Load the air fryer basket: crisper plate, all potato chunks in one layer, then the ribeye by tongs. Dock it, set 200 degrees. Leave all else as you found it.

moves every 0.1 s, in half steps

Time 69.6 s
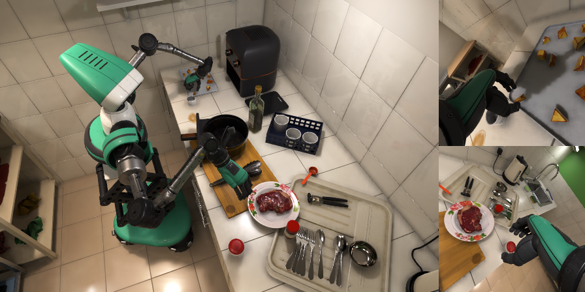C550 R513713382500600500582500443054t515512624i521581626m504581626r488582622l473584609e434712355 L453769590499600500597501476032t515477625i524430625m506429625r490460566l478461560e402687580

L501546508
L498530506500500498500
L498516502
hold
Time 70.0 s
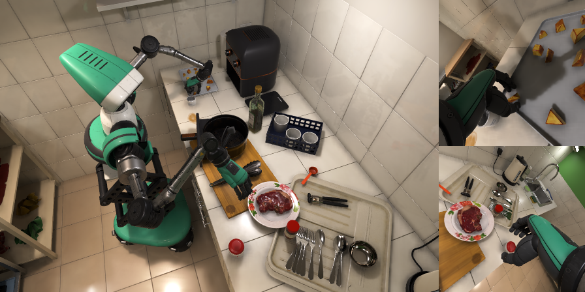C550 R513713381500600500582500443054t515512624i521581626m504581626r488582622l473584609e434712355 L453774590500600500597500476032t515477624i524430625m506429625r490460566l478461560e403691581

hold
hold
Lt500497500i500503500m500503500
L498502500t500495500i500505500m500505500
Li500505500
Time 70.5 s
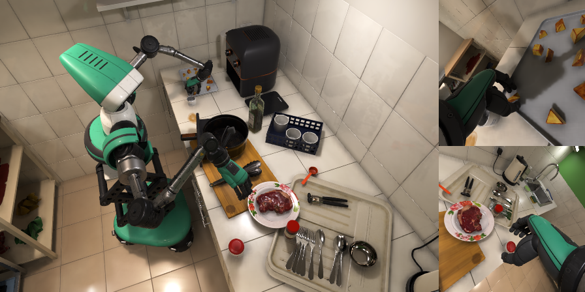C550 R513713381500600500582500443054t515512624i521581626m504581626r488582622l473584609e434712355 L453774590500600500597500476027t515475625i524433625m506433625r490460566l478461560e403691581

Lt500494500i500505500m500505500
Lt500494500i500505500m500505500
Lt500494500i500505500m500505500
Lt500494500i500506500m500505500
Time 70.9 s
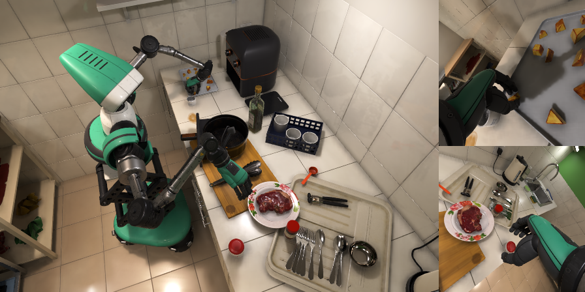C550 R513713381500600500582500443054t515512624i521581626m504581626r488582622l473584609e434712355 L453774590500600500597500476016t515470625i524440626m506439625r490460566l478461560e403691581

Lt500493499i500506500m500505500
Lt500493499i500506500m500505500
Lt500493499i500506500m500505500
Lt500498500i499502500m500501500
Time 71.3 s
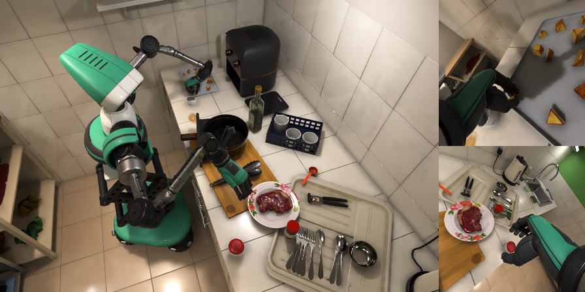C550 R513713381500600500582500443054t515512624i521581626m504581626r488582622l473584609e434712355 L453774590500600500597500476008t515467625i525445626m506444626r490460566l478461560e403691581

Lt500494498i499503498m500502498
Lt501490497i499504498m500502498r500500498l501500498
L500502500i499504498r500500497
Li499505498m500503499l501500497
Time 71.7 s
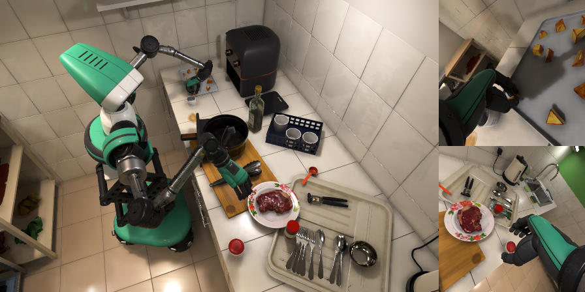C550 R513713381500600500582500443054t515512624i521581626m504581626r488582622l473584609e434712355 L453774590500600500597500476007t515466625i524445626m506444625r490460563l479461557e403691581

Lm500504499r500500497
hold
Li499505499r500499498l500499498
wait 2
L500498500
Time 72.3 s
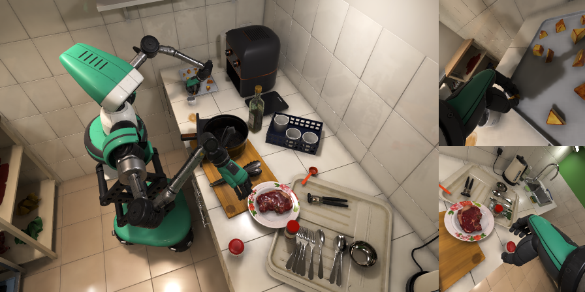C550 R513713381500600500582500443054t515512624i521581626m504581626r488582622l473584609e434712355 L453774590500600500597500476007t515467625i524446626m507444625r491459561l479460555e403691581

L500482500
L500460500t501490497r499499499l500500499
L500440500m499503499r499499498
L500432500t500498499l500500499
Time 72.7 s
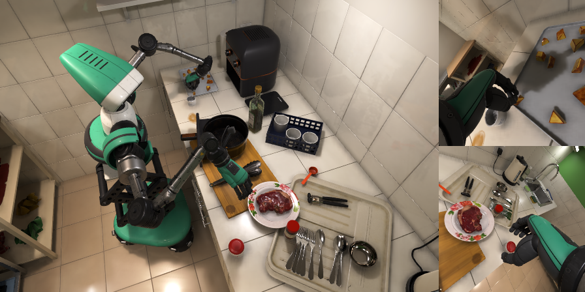C550 R513713382500600500582500443054t515512624i521581626m504581626r488582622l473584609e434712355 L453765591500600500597500476000t516459622i524449625m506448624r490458559l478460554e401688581

L500438500t500497499i499502499r500499498l500499499
L500454500t499501502i500501500m501502501r500502507l500501506
L500476500i500501501e499484492
Lt500499502r500501506e500490494
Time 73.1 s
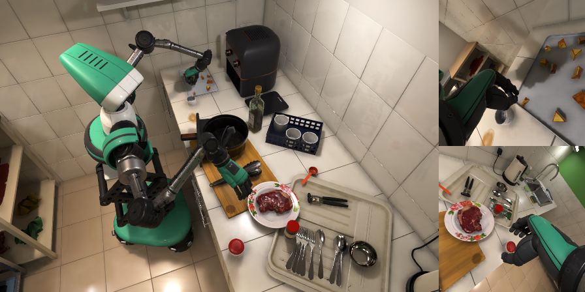C550 R513713382500600500582500443054t515512624i521581626m504581626r488582622l473584609e434712355 L453757591500600500597500476000t515460624i524449626m507449625r490460565l478461559e399684580

Lt500499500
Lt500494498i499503498m499503499r500500499l501500499
Lt501492497i499504498m499504498r500500498l501500498
Lr500500497l501500497
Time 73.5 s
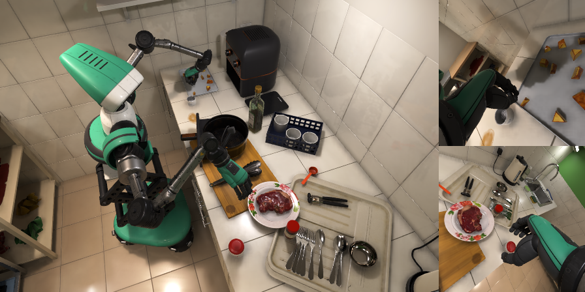C550 R513713382500600500582500443054t515512624i521581626m504581626r488582622l473584609e434712355 L453757591500600500597500476000t515458624i524450625m506450625r490460564l479461558e399684580

Lt500496499i500502499m500502499
L500500500500504500500t500499500i500499500m500499500
L502500502500512500500t500509501i502490502m501489501r500500501l500500501
L506500504500522500500t500520501i502482501m500483501r500500502l500500502
L508500505500530500500t500521500i501480500m500480500r500500502
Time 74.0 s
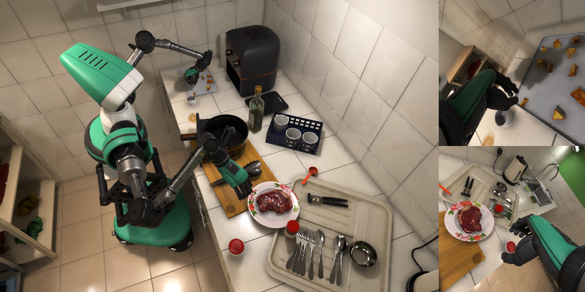C550 R513713382500600500582500443054t515512624i521581626m504581626r488582622l473584609e434712355 L453757591500600500595500468011t515467625i525440627m507440626r490460564l479461558e399683580

L509500507500536500500i499486499m500486500r500500502l500500502
L509502507500538500500i498492499
L510502505500538500500m500497500
L510502505500538500500e487506511
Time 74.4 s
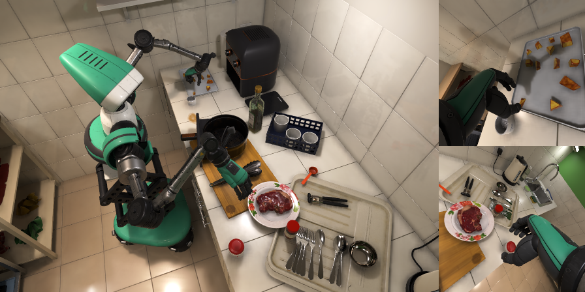C550 R513713382500600500582500443054t515512624i521581626m504581626r488582622l473584609e434712355 L456757592500600500583500444039t515480624i524426625m507426626r490460566l478461560e398683580

L511502507500538500500e485508513
L509502507500538500500e483514517
L510502505500538498500e479512518
L508502505500538498500e481506514
